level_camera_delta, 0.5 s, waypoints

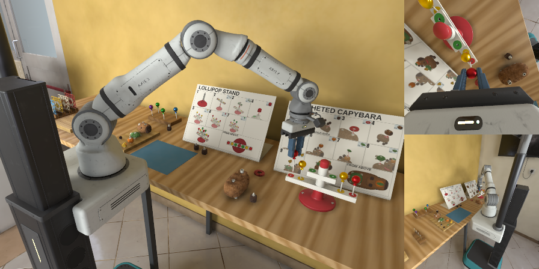R 323 469 844, 0 100 -3, -89 -1 -46, 24. Base. Camera 631, 0 43 91, 100 1 0

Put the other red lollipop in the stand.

R499499500497500506478 B500500500
